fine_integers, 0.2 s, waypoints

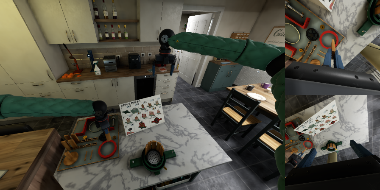R 760 -206 572, 0 0 -100, 0 -100 0, 110. L 588 193 247, 0 1 -100, -88 -48 -1, 9. Base. Camera 154 -8 824, 82 -9 -56, -10 -99 0
76021,-20631,57151,31395,-15,-31,11000,58773,19264,24699,-26951,16023,0,867,0,0,0

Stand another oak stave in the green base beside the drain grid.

76069,-20674,57138,31410,-16,-32,11000,56902,13752,26222,-27685,14848,-31,0,3,-1,1
